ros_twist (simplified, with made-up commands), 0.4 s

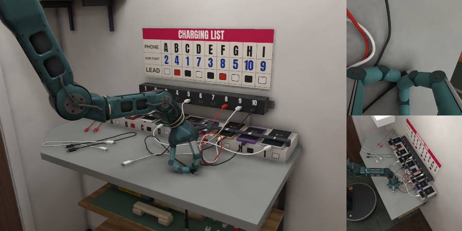R 489 -134 6, -7 -50 -87, -92 -30 24, 9, tips 0 -16 136, -3 -2 130, -16 9 136. Base. Camera -91 -786 491, 58 75 -33, 78 -62 -3

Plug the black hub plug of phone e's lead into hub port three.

twist: {linear: {x: -0.004, y: 0.004, z: 0.036}, angular: {x: -0.02, y: -0.01, z: 0.11}}
gripper: {position: 0.000}
thumb: {thumb_x: 0.000, thumb_y: 0.009, thumb_z: -0.006}
index: {index_x: -0.006, index_y: -0.004, index_z: -0.004}
middle: {middle_x: 0.010, middle_y: -0.007, middle_z: -0.006}
cmd_vel: {linear: {x: 0.000, y: 0.000}, angular: {z: 0.000}}
